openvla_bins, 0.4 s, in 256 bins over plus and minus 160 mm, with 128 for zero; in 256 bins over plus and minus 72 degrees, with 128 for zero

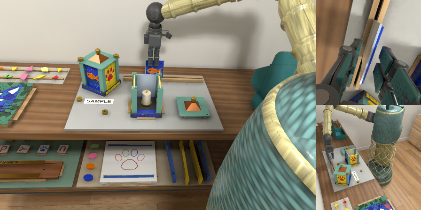R -23 -221 1098, -7 77 63, 7 64 -77, 30. Camera 1512, 7 -77 -64

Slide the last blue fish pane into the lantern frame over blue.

128 132 130 128 128 128 0
